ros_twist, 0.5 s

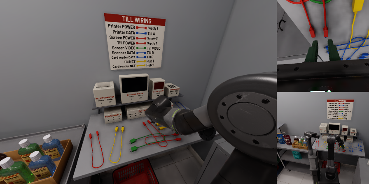R 291 332 979, 46 -20 -87, 40 92 0, 22. Base. Head 60 24. Camera -124 81 1426, 46 79 -41, 86 -51 0

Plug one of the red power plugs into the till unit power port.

twist: {linear: {x: 0.019, y: 0.008, z: -0.060}, angular: {x: 0.00, y: 0.00, z: 0.00}}
gripper: {position: 0.022}
cmd_vel: {linear: {x: 0.000, y: 0.000}, angular: {z: 0.000}}
head: {pan: 0.00, tilt: 0.00}
